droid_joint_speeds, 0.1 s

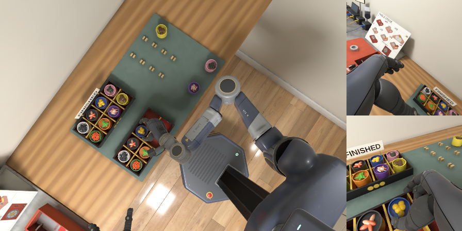R joints 16 71 -92 101 19 -90 141, 542 14 80, 44 45 -78, 72 -70 1, 38, tips 15 11 125, 14 81 125, 6 45 62, -10 43 56, -22 42 51. L joints 68 102 -32 120 75 -105 123, 436 247 411, 66 -45 -60, -53 -84 4, 96, tips 15 12 123, 21 -106 124, 4 -106 125, -13 -107 122, -28 -104 102. Torso joints 543. Camera 450 -70 1060, 2 -5 -100, -82 -57 1

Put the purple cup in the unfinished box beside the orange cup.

[0.74, 0.08, -0.11, 0.61, 0.08, 0.05, -0.13, 0.58, 0.000, 0.000, 0.000, 0.000, 0.000, 0.000, 0.000, -0.002, 0.020, 0.000, -0.003, 0.015, 0.005, -0.003, 0.009, 0.00, 0.01, 0.01, -0.02, 0.01, 0.00, -0.01, 0.00, 0.000, 0.000, 0.000, 0.000, 0.000, 0.000, 0.000, 0.000, 0.000, 0.000, 0.000, 0.000, 0.000, 0.000, 0.000, -0.007]
